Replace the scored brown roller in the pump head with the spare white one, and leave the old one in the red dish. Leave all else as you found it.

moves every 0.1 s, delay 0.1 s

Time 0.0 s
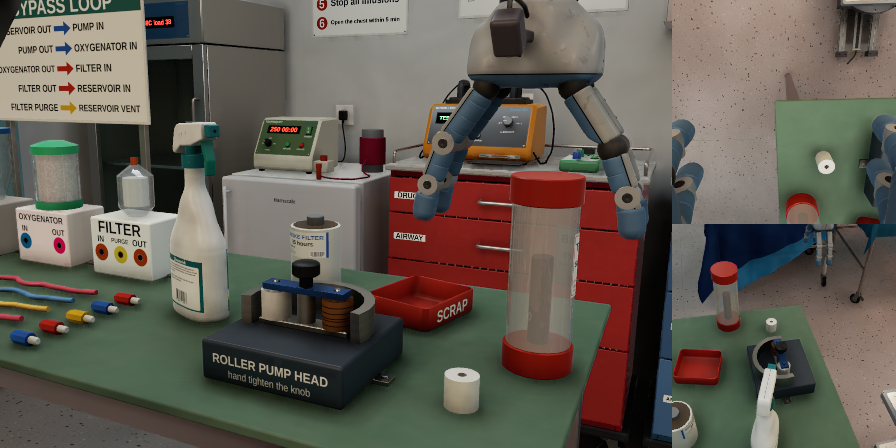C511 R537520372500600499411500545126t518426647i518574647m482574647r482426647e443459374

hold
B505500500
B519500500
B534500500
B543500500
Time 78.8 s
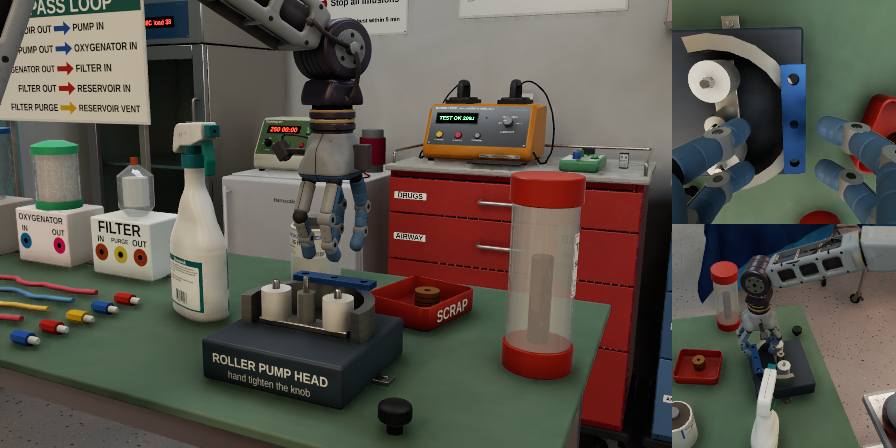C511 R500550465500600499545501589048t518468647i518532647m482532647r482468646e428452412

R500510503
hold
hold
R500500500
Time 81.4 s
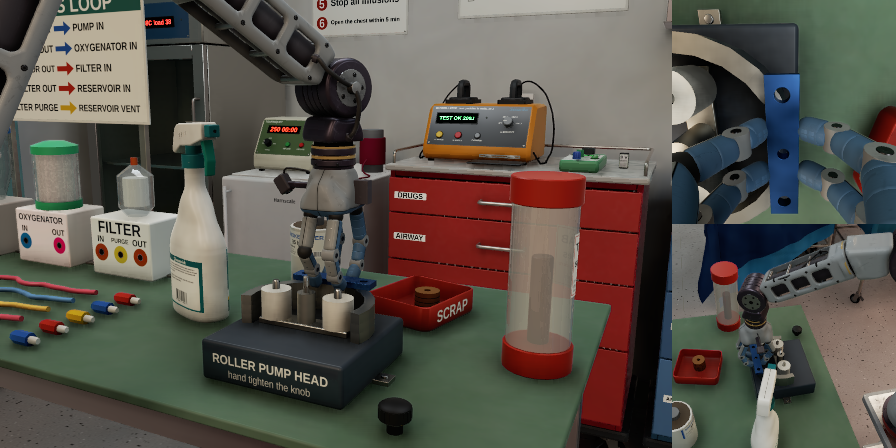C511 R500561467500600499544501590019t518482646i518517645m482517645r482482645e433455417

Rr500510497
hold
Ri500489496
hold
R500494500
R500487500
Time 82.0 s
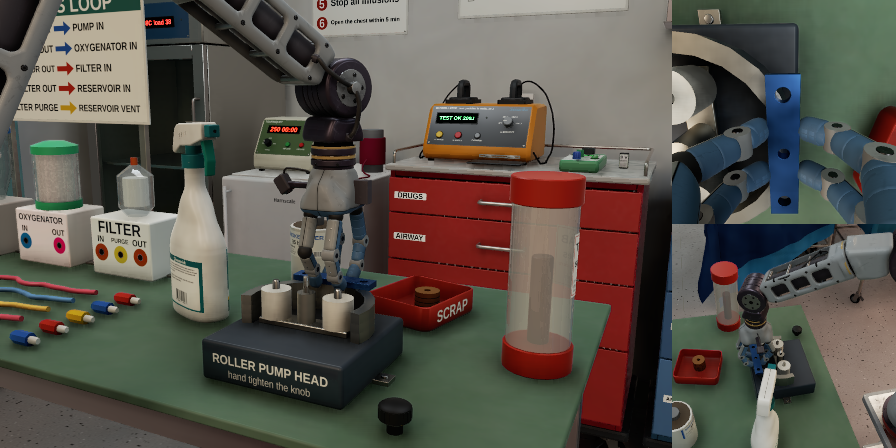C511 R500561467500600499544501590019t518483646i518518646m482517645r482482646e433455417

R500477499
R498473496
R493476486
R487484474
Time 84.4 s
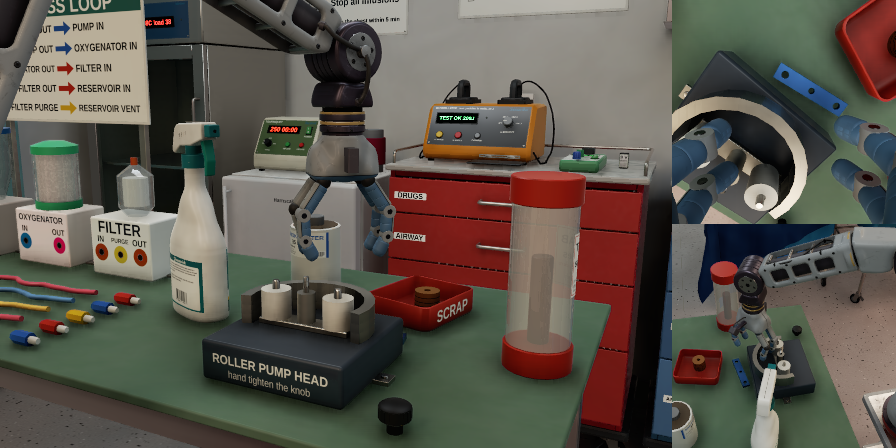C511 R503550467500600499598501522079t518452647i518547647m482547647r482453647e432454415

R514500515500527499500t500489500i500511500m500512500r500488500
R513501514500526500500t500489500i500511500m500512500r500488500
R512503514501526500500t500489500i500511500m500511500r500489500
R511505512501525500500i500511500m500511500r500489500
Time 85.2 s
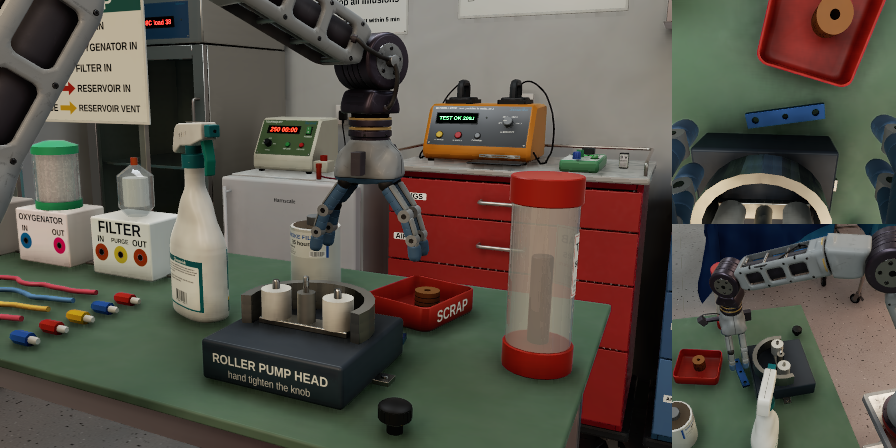C511 R512553478500600499592500460126t518428647i518573647m482574646r482426646e441461424

R500514500
R500515500
R500515500
R500515500
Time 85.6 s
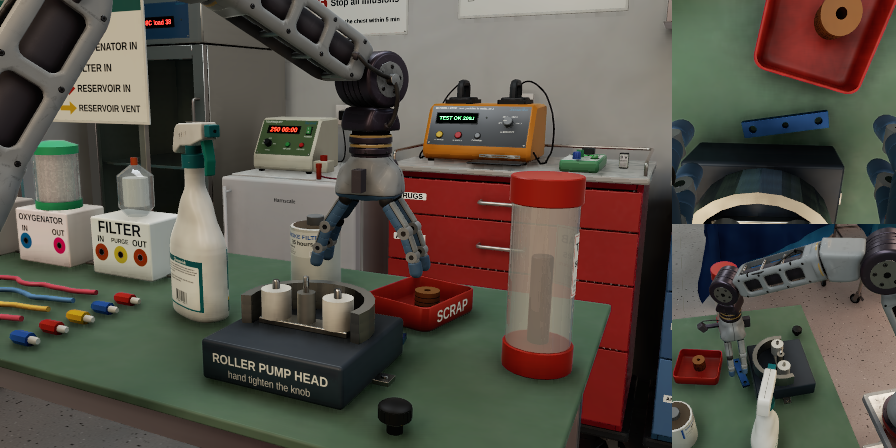C511 R512559478500600499592500460126t518426647i518574647m482574647r482426647e443462425

R500515500
R500515500
R500514500
R500514500
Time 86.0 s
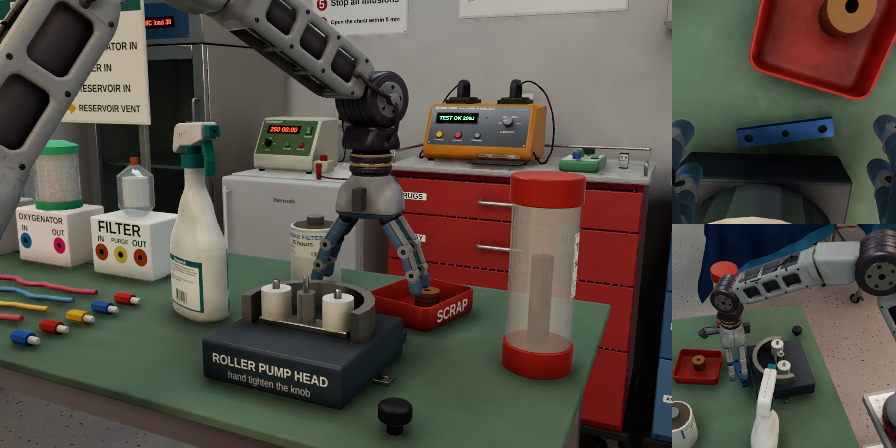C511 R512565478500600499592500460126t518426647i518574647m482574647r482426647e445463426

R500511500
hold
hold
hold
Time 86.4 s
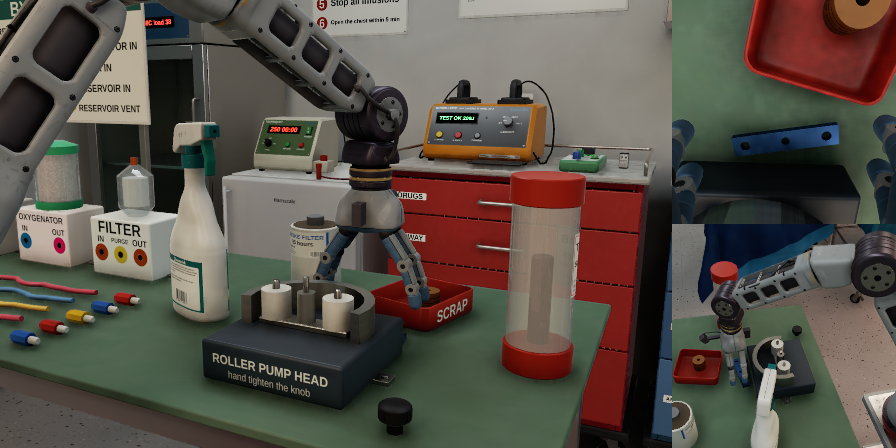C511 R512570478500600499592500460126t518426647i518574647m482574647r482426647e446464427

Rt500497498i500502499
Ri500494502
Rt500496498
Rt500499499i500494502
Ri500494502
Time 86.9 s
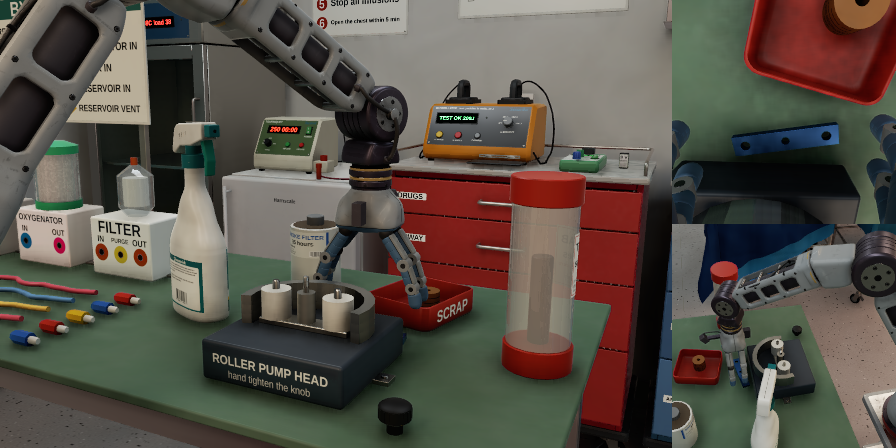C511 R512569478500600499592500460126t518423645i518571648m482574647r482426647e446464427

Ri500494502
Rt500501500i500494502
Ri500494502
Rt500502501i500494502
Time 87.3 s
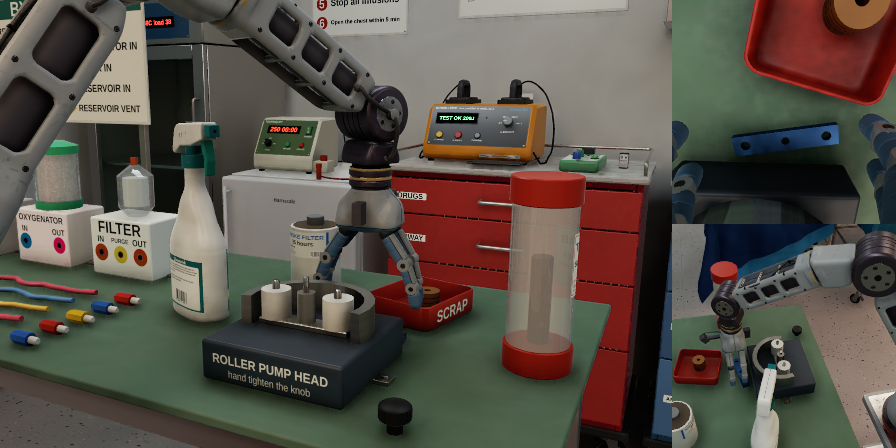C511 R512569478500600499592500460125t518423644i518564650m482574647r482426647e446464427

Ri500494502
Ri500494502
Ri500494501
Rt500503501i500490502
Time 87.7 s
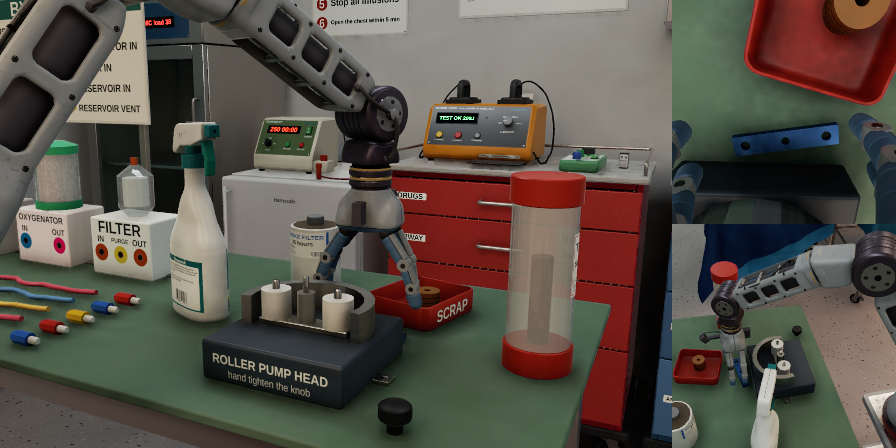C511 R512569478500600499592500460116t518425645i518557652m482574647r482426647e446464427

Ri500490501
R500501500500499500500t500503500i500490501
Rt500503500i500490501
R500501500500499500500t500503500i500490500
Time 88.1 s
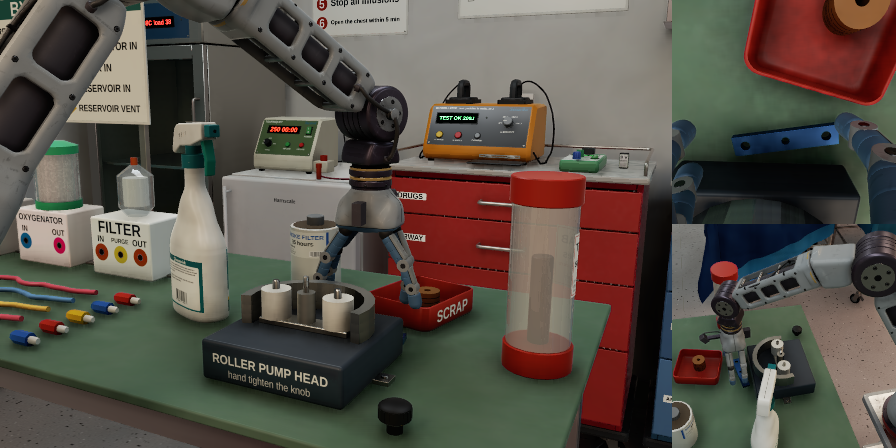C511 R512570478500600499592500461102t518428646i518546654m482574647r482426647e446464427

R500501500500499500500t500505501i500490500
R500501500500498500500t500505501i500490500
R500501500t500505501i500490500
R500501500500498500500t500503500i500490499
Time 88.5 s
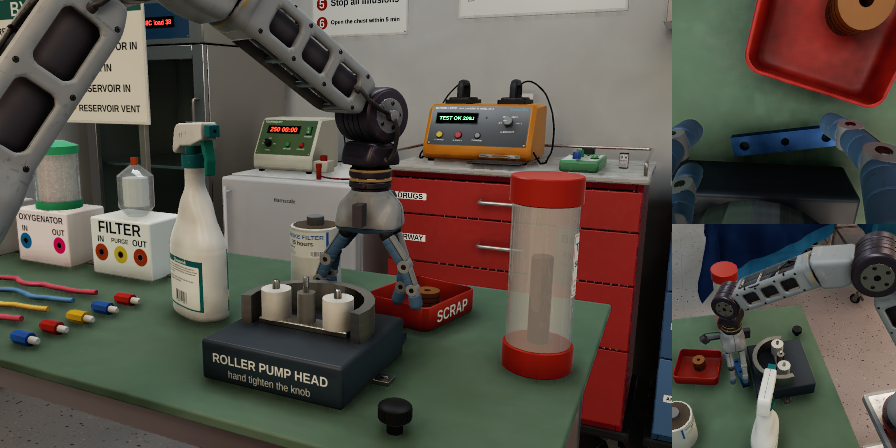C511 R512570478500600499592500462088t518432646i518536654m482574647r482426647e446464427

Ri500490499
R500501500i500490499
R500501500500499500500i500490498
Ri500491498
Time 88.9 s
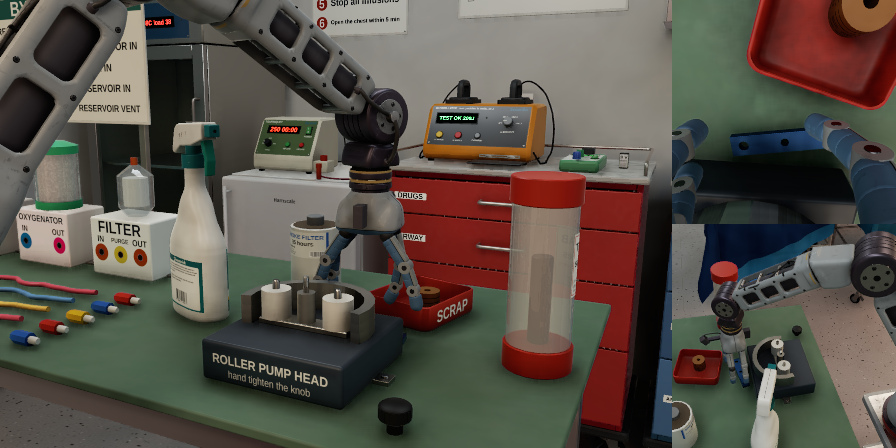C511 R512570478500600499593500464070t518436647i518522653m482574647r482426647e446464427

Ri500493498
Ri500495498
R500501500t500499500i500496498
R500505500i500497498
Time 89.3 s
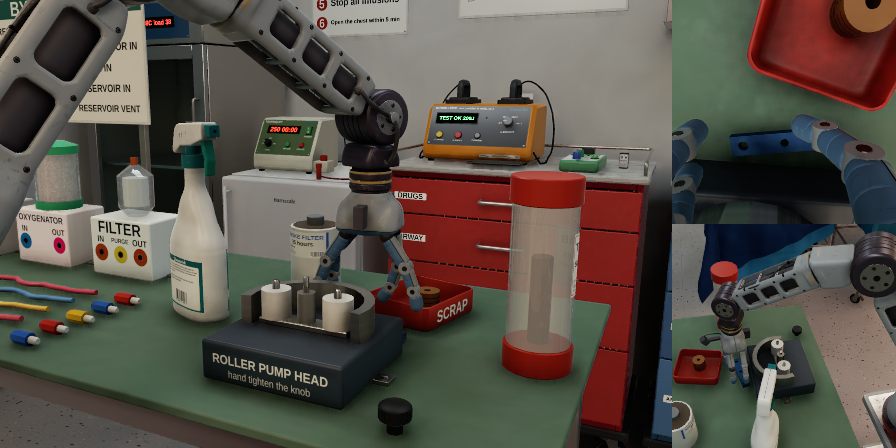C511 R512571478500600499594500465061t518436647i518513651m482574647r482426647e446464427

R500511500t500499500i500497498
R499514500t500499500i500497498
R499515499i500497498
R500515499t500499500i500497498
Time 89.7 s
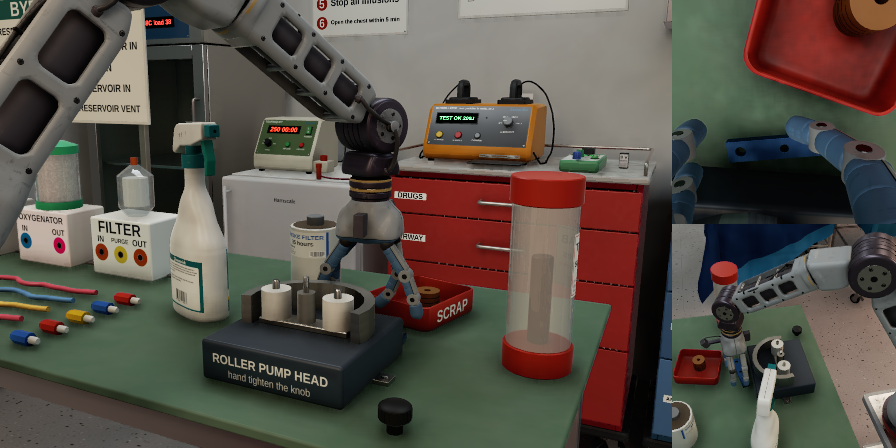C511 R512574478500600499594500465058t518435647i518509648m482574647r482426647e447465428

R500515500i500497498
R500511500500500499500i500497498
R500508500i500497498
R500507500i500498498
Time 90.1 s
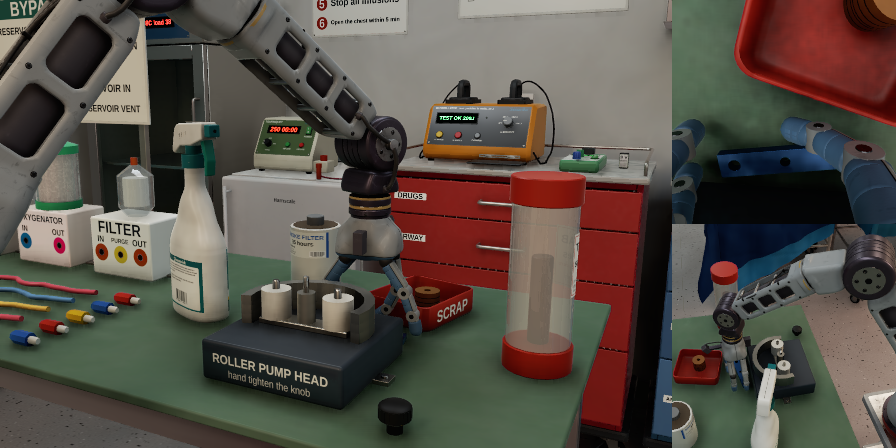C511 R512580478500600499594500465055t518434647i518505646m482574647r482426647e449467430

R500507500i500498498
R500505500i500498498
Ri500498498
hold
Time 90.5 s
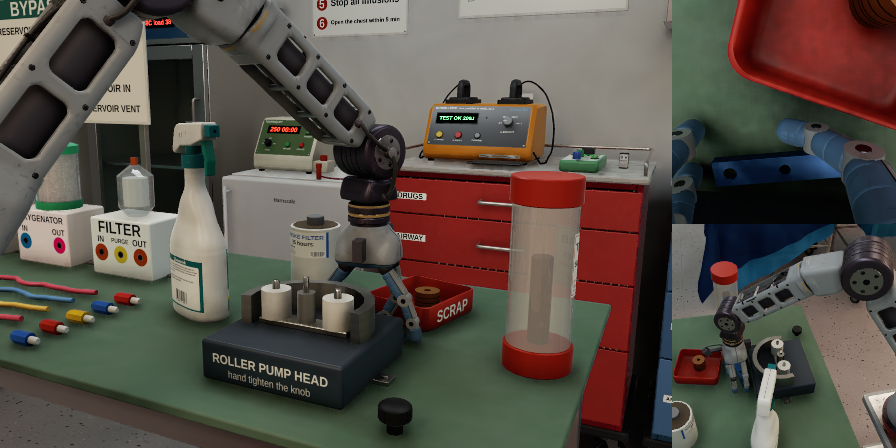C511 R512582478501600499594499465053t518434647i518502643m482574647r482426647e450468430

Ri500499499
Rm500502498r500497498
hold
Rm500501499r500498499
Rm500497500r500501500
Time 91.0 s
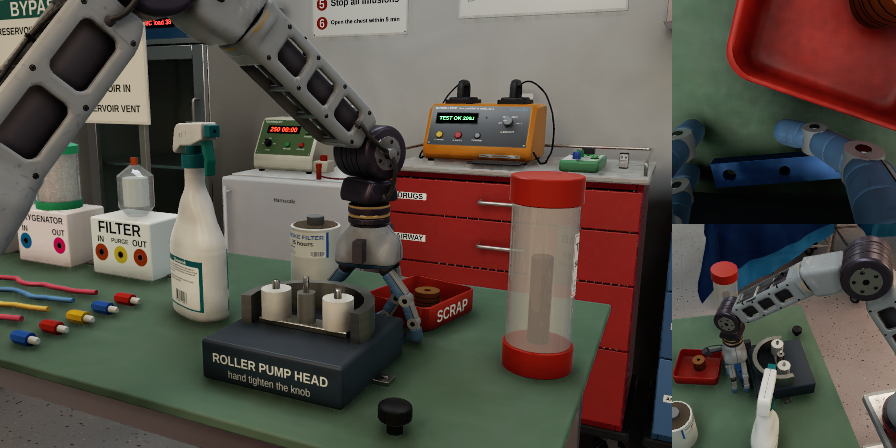C511 R512582478501600499594499465051t518434647i518501642m482575645r482424645e450468430

hold
Rm500496501
Rm500496501r500502500
Rm500496501
Rr500502500
Rt500499500m500497500r500503500
Rm500497500
Rm500497500r500504501
Rm500497500r500504501
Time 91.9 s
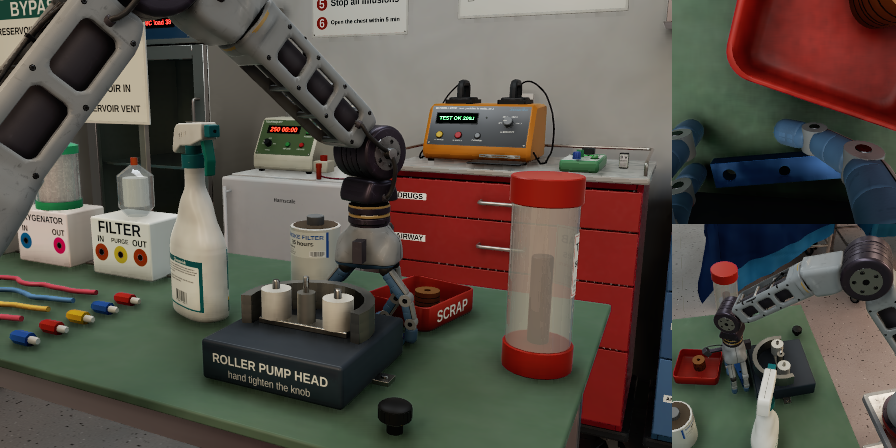C511 R512582478501600499594499465052t518433647i518501642m482566647r482430646e450468430

Rm500497500r500504501
Rm500497500r500503500
Rm500496500
Rm500495500r500503500
R500501500m500494501r500504501
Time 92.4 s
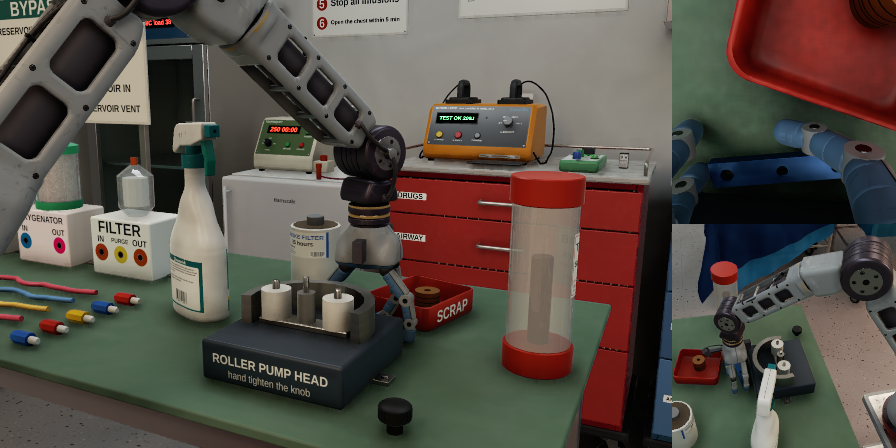C511 R512583478501600499594499465052t518433647i518501642m482563646r482433646e450468430

Rt500499500m500493501
R500501500m500491501
R500501500m500490502
hold
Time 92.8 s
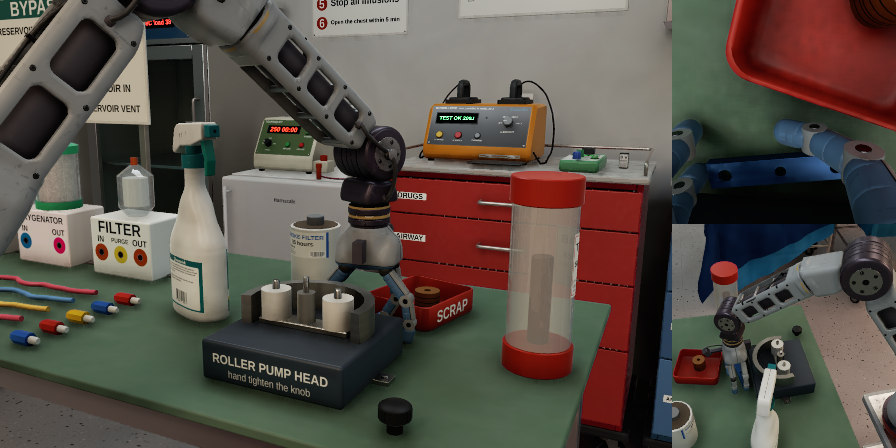C511 R512583478501600499594499465053t518432647i518501642m482561646r482432646e450468430

hold
R500498500
R500495500
R500492500
R500491500
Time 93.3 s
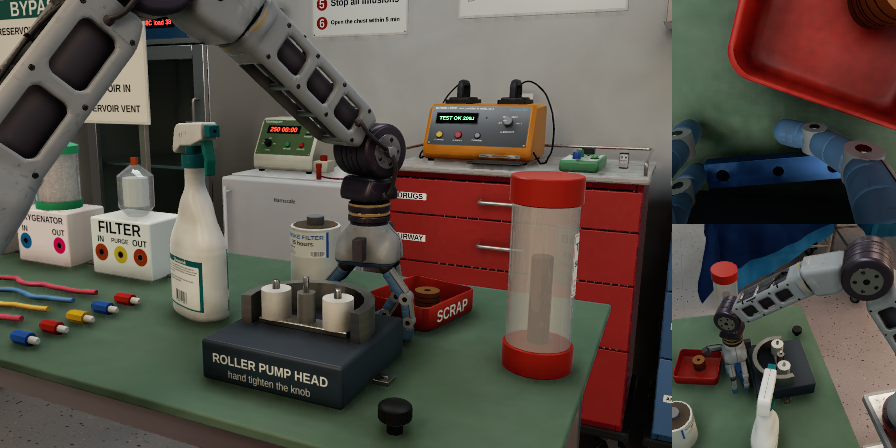C511 R512581478501600499594499465053t518431646i518501642m482560647r482430646e450467430

R500491500
R500492500
hold
R500498500
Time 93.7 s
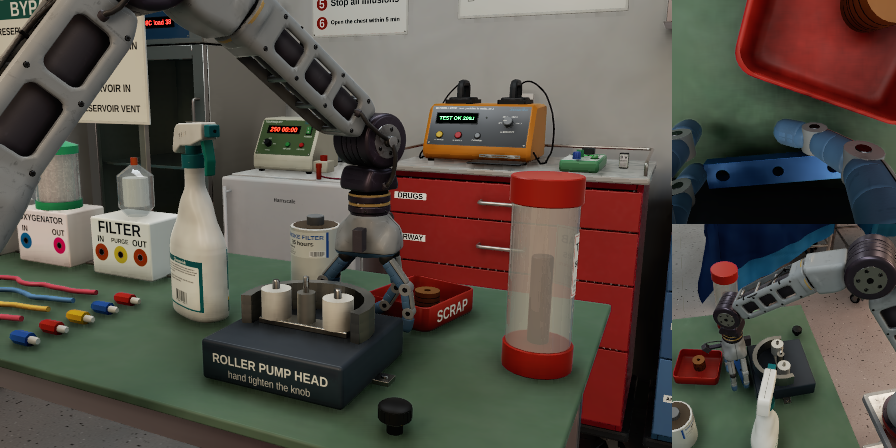C511 R512578478501600499594499465053t518431646i518501642m482559647r482430646e448466429

hold
hold
R500485500
R500470500
R500458500
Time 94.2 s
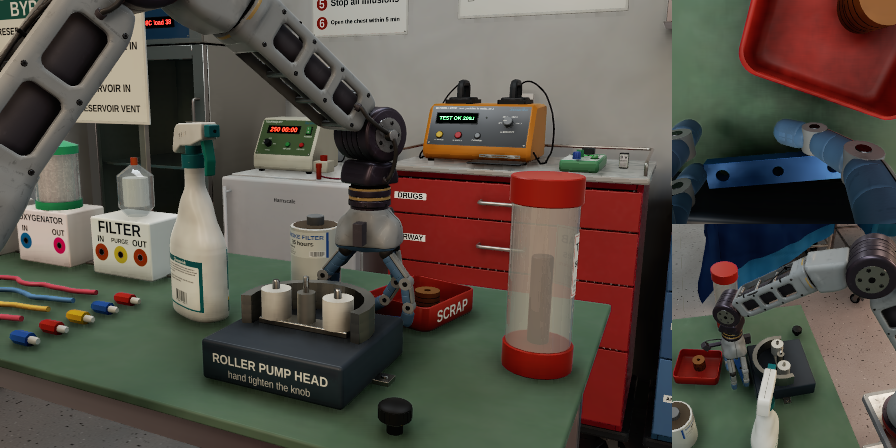C511 R512574478501600499594499465053t518432646i518501642m482559647r482430646e448466429

R500457500
R499455499
R496458496499501501500
R490466486500503501500
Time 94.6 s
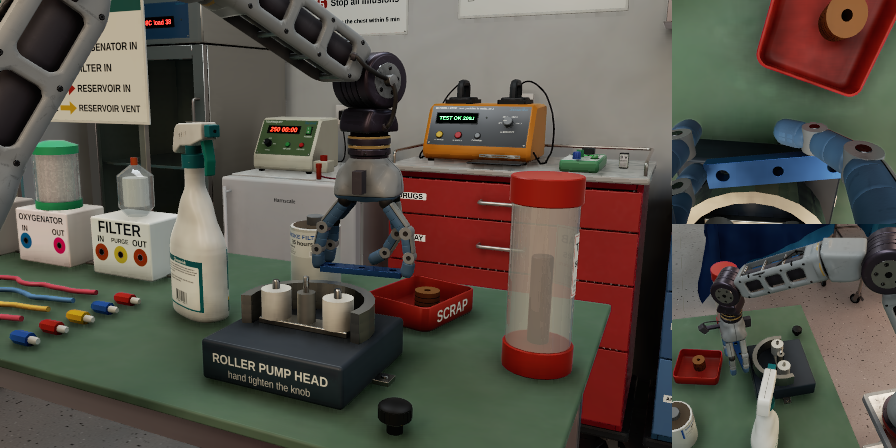C511 R512556478501600499594499465053t518432646i518501642m482559647r482430646e442461424

R483476476500505500500
R477487467500506500500
R475496465500507500500
R474500463500508500500
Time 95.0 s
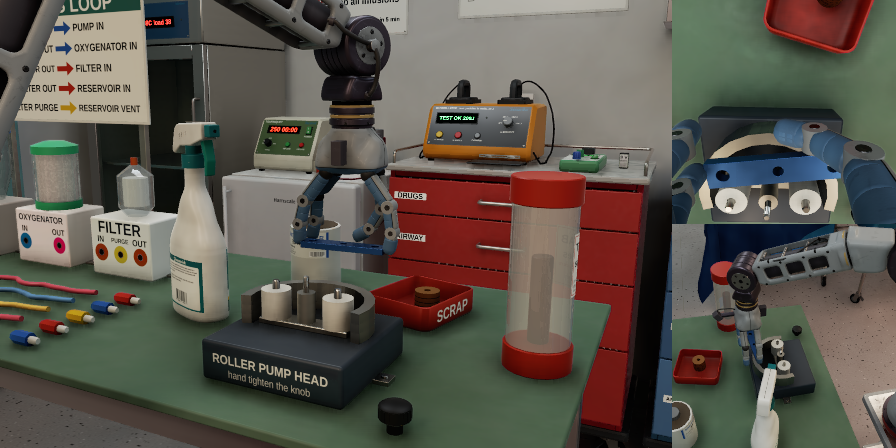C511 R505548467500600499591499458053t518432646i518501642m482559647r482430646e434455416

R475501465499507500500
R480505471499506501500
R486510479500504501500
R492509489500502500500
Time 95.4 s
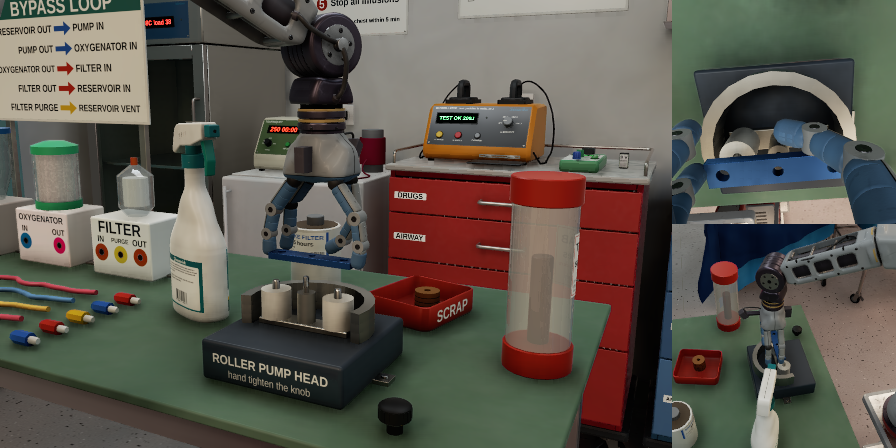C511 R496549454500600499586499450053t518432646i518501642m482559647r482430646e424450407

hold
hold
hold
R500501501
R501503501
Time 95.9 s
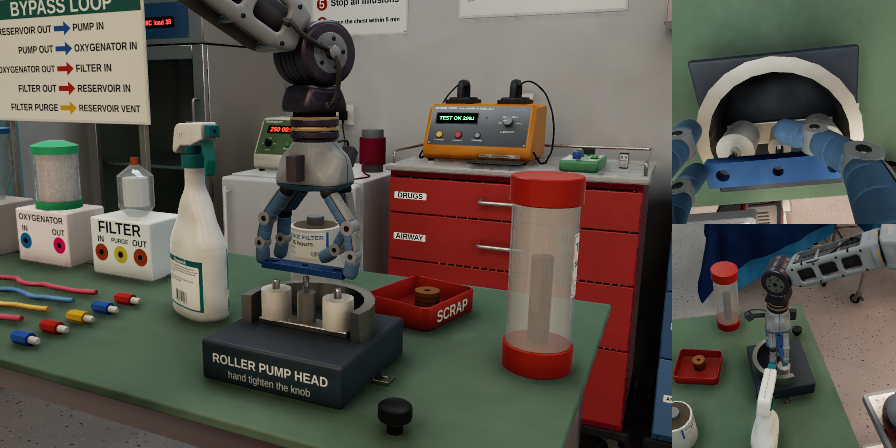C511 R494551452501600499586499449053t518432646i518501642m482559647r482430646e422450406

R501505500
R500505500
R500505500
R500504500
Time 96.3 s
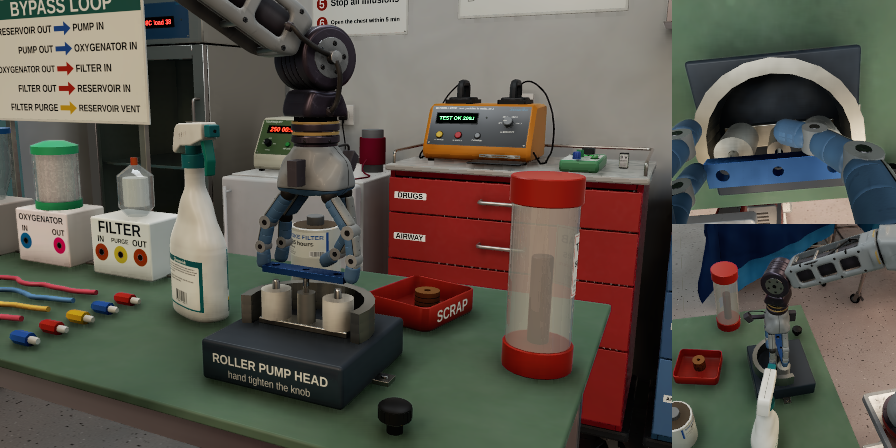C511 R494553452500600499586499449053t518432646i518501642m482559647r482430646e423450406

R500503500
hold
hold
hold
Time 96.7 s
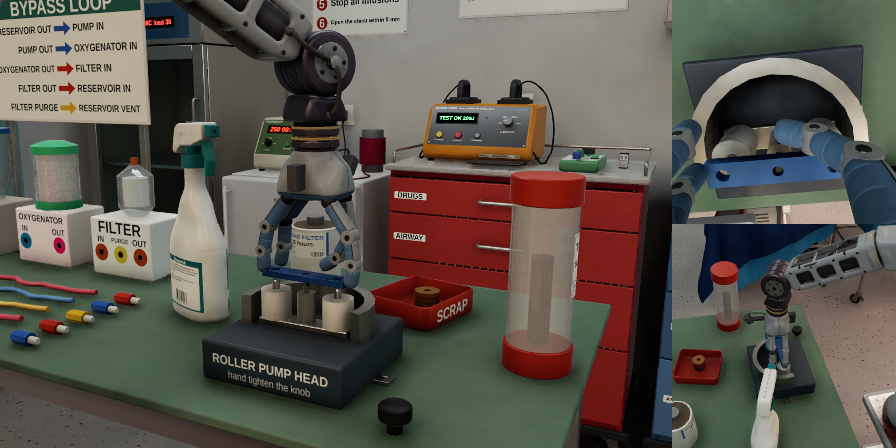C511 R494554452500600499586499449053t518432646i518501642m482559647r482430646e423450407

R500502500
R500505499
R500507499
R500507500
R500506500
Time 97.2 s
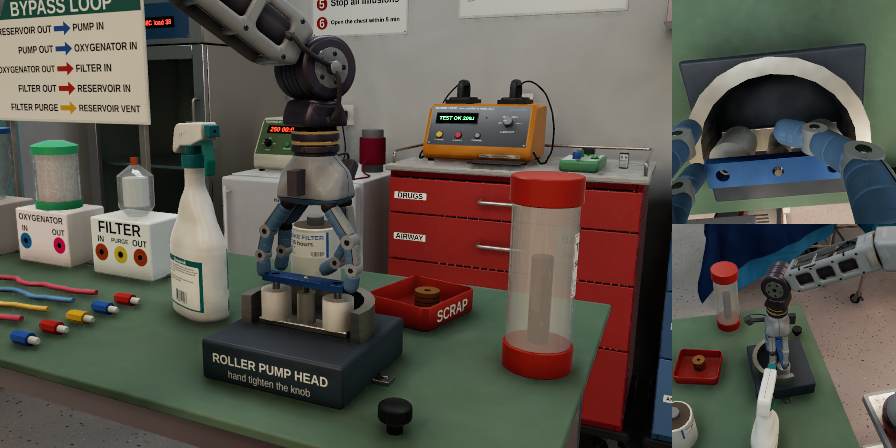C511 R494556452500600499586499449053t518432646i518501642m482559647r482430646e424450407

R500506500
hold
hold
R500500500
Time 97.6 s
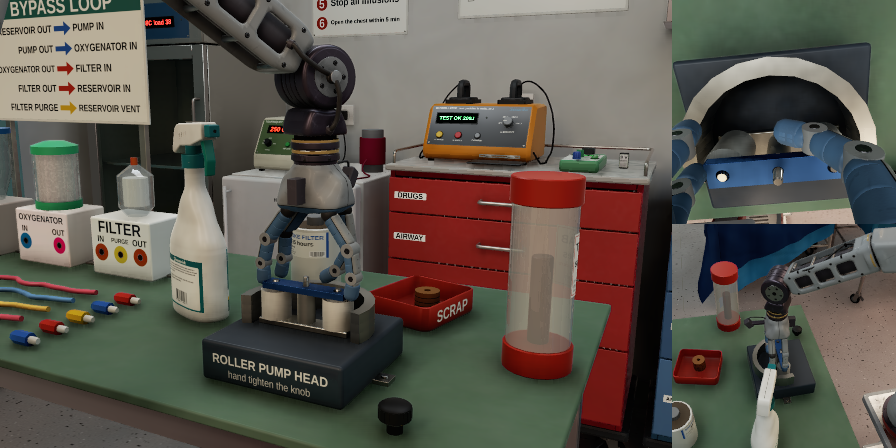C511 R494558452500600499586499449053t518432646i518501642m482559647r482430646e425451407

hold
Rm500501501r500500501
Rm500497502r500503502
hold
Rm500496502r500503502
Rm500497502
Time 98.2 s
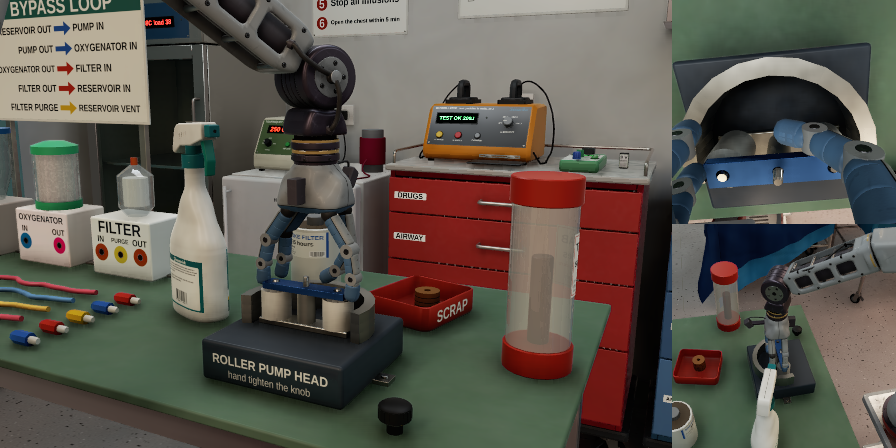C511 R494558452500600499586499449053t518432647i518501642m482560649r482430647e425451407

Rm500498502r500502502
Rm500501501r500499501
hold
Rm500509498r500497498
Rm500510497r500497498
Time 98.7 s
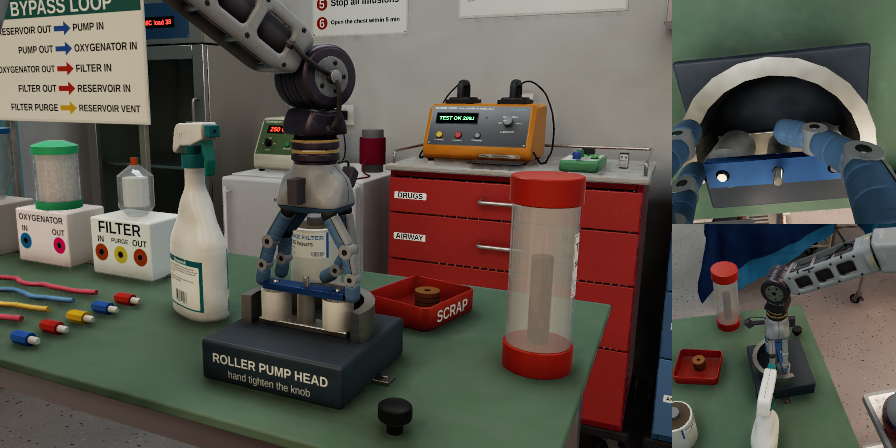C511 R494558452501600499586499449053t518432647i518501642m482562650r482428648e425451407

Rm500510497r500498498
Rm500507498r500499500
Rm500503499
R500499500t500501500
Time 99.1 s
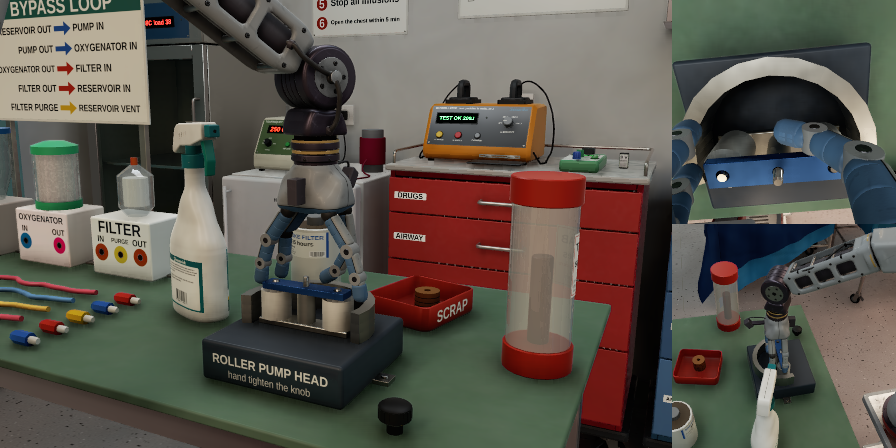C511 R494558452500600499586499449053t518432647i518501642m482573647r482426646e425451407

R500494500m500499500
R499488501t500501500
R499485501
R499487501
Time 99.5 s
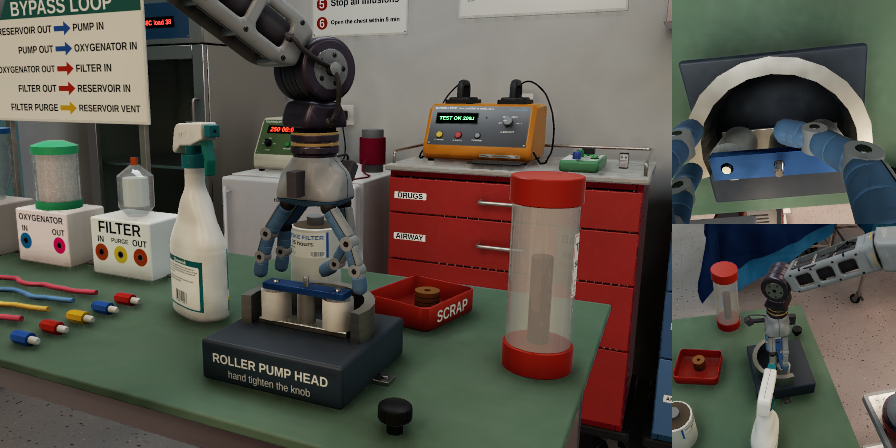C511 R494555452500600499586499449052t518433647i518501642m482572647r482426646e424450407

R499492500
hold
hold
hold
R502490498t500512500i500530505m500497500r500504500
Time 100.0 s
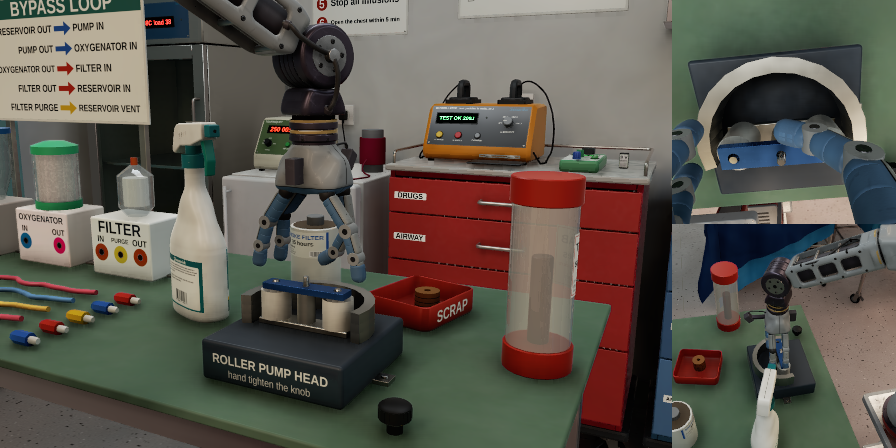C511 R494552453501600499586499449052t518433647i518501642m482572647r482426646e422450406

R503481495500498501500t500515500m500493500r500508500
R507481486500491500500t500516500i500524503m500491500r500510500
R511489478500482500500t500512500m500490500r500510500
R514495472500477500500t500511500m500490500r500510500
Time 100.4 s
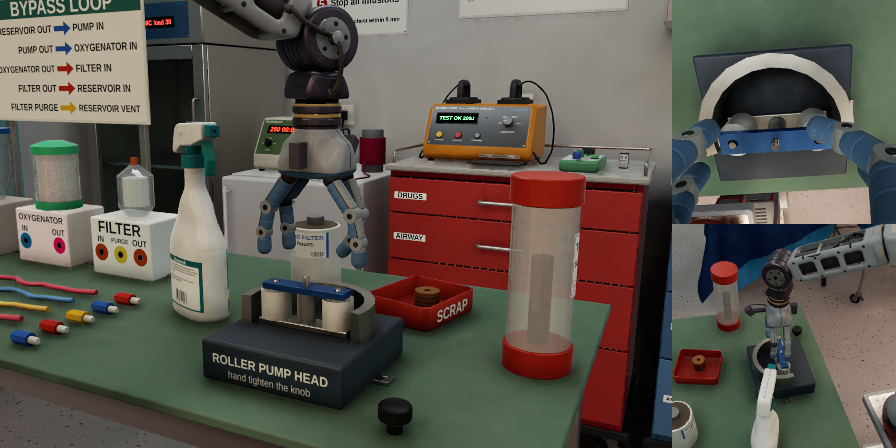C511 R495547450500600499588500453064t518448647i518527647m482565647r482434647e421449404

R514499470499475500500t500508500m500489500r500511500
R514500469499475500500m500489500r500511500
R514500469500475500500t500503500m500489500r500511500
R514500469500476500500t500504500m500489500r500511500
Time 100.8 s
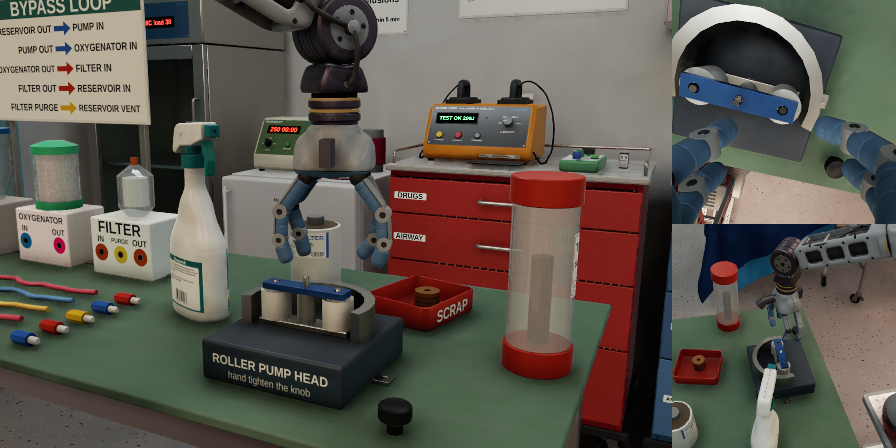C511 R501545438500600499599500486055t518459647i518530647m482552647r482447647e421449401

R513500469499476500500t500506500m500489500r500511500
R514501468499475500500m500488500r500512500
R514502468500475500500t500505500m500488500r500512500
R514507469500475500500t500505500m500495500r500505500
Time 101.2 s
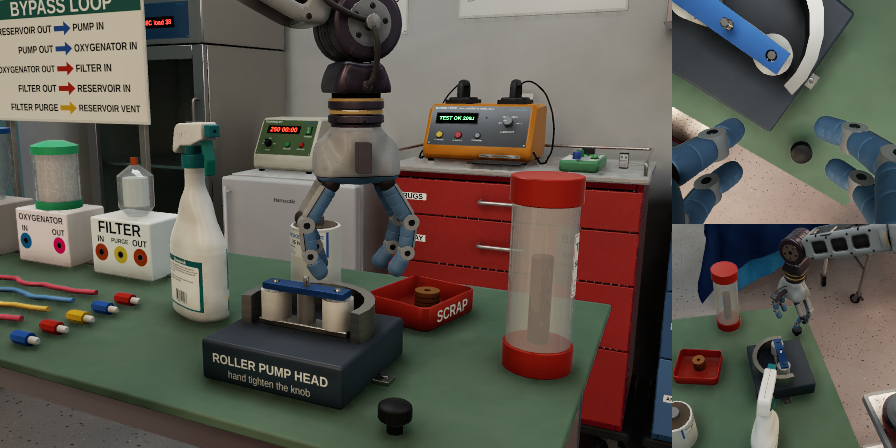C511 R506545427500600499599500516051t518464647i518530647m482540647r482459647e423449399

R512513471499475500500m500496500r500505500
R509522476499475500500t500503499i500496499m500496499r500504499
R506528482500476500500t500506498i500491498m500489498r500510498
R502533489500476500500t500500499i500501500m500499500r500501500
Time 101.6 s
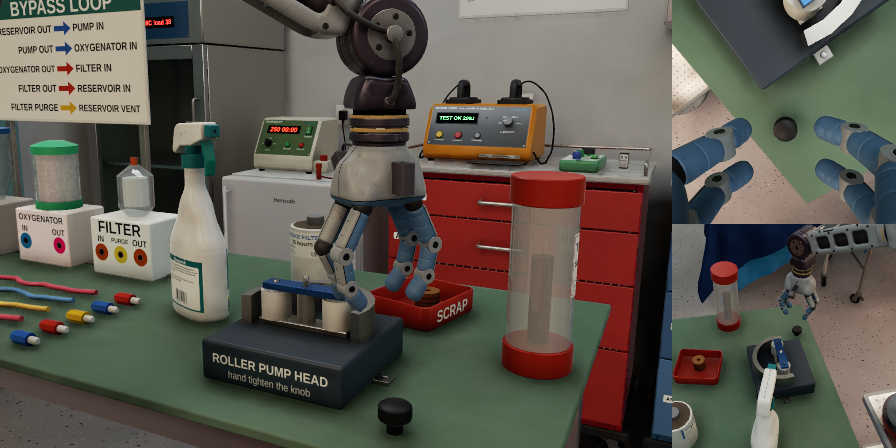C511 R512550414500600499585501553044t518469647i518530646m482531647r482468646e427450397

R499534493500476500500t500498501
R498532497499477499500
R498528497499480499500
R498517499500488500500
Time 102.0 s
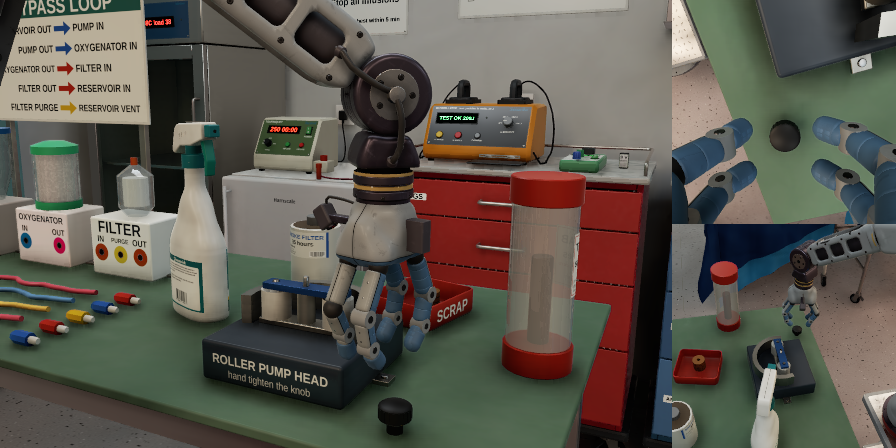C511 R512564410500600499562501578044t518469647i518530646m482530647r482470646e433452397

hold
R500500500
hold
R500502500
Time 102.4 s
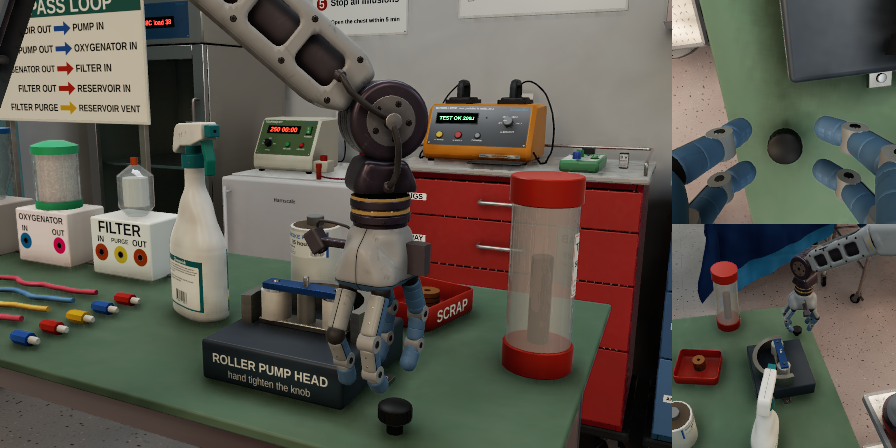C511 R511568410500600499554501584045t518469647i518530646m482530647r482469646e435452397

R501511500
R501521499
R501525499
R500521500
